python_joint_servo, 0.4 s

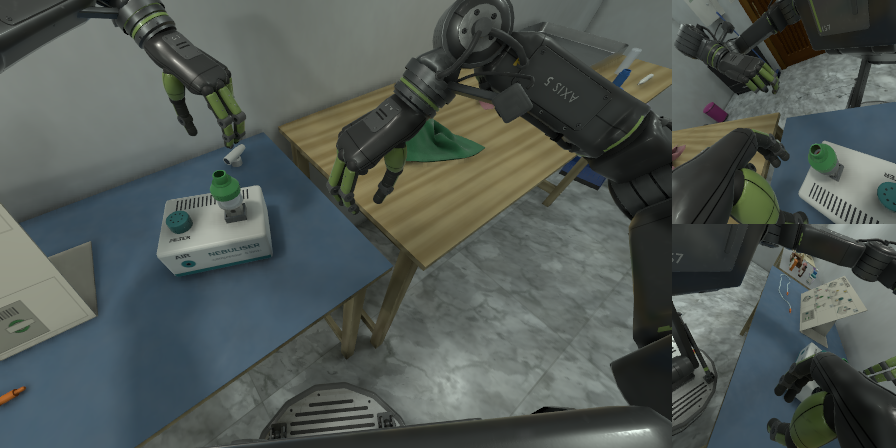R joints 85 40 -63 107 -62 83 145, 372 -73 197, -4 2 -100, -26 96 3, 26, tips 15 26 124, 23 67 125, 6 67 125, -10 40 66, -21 39 60. L joints 110 27 -106 53 145 -100 -85, 518 166 225, -8 4 -100, 43 90 0, 62, tips 15 -8 124, 23 -85 126, 6 -85 126, -10 -40 66, -22 -39 59. Torso joints 329. Base. Camera 99 -7 491, 62 -5 -78, -8 -100 0
right.servo_j([1.478, 0.706, -1.102, 1.869, -1.091, 1.451, 2.537])
right.gripper.move(0.026)
right.move_thumb(0.015, 0.026, 0.124)
right.move_index(0.023, 0.067, 0.125)
right.move_middle(0.006, 0.067, 0.125)
right.move_ring(-0.010, 0.040, 0.066)
right.move_little(-0.021, 0.039, 0.060)
left.servo_j([1.924, 0.475, -1.843, 0.917, 2.536, -1.739, -1.475])
left.gripper.move(0.062)
left.move_thumb(0.015, -0.008, 0.124)
left.move_index(0.023, -0.085, 0.126)
left.move_middle(0.006, -0.085, 0.126)
left.move_ring(-0.010, -0.040, 0.066)
left.move_little(-0.022, -0.039, 0.059)
torso.move(0.329)
base.move(0.000, 0.000, 0.000)

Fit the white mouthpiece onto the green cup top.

right.servo_j([1.478, 0.706, -1.102, 1.868, -1.090, 1.451, 2.538])
right.move_index(0.024, 0.068, 0.125)
right.move_middle(0.006, 0.068, 0.125)
left.servo_j([1.879, 0.543, -1.800, 0.930, 2.450, -1.503, -1.101])
left.gripper.move(0.063)
left.move_index(0.023, -0.086, 0.125)
left.move_ring(-0.010, -0.041, 0.066)
left.move_little(-0.021, -0.039, 0.059)
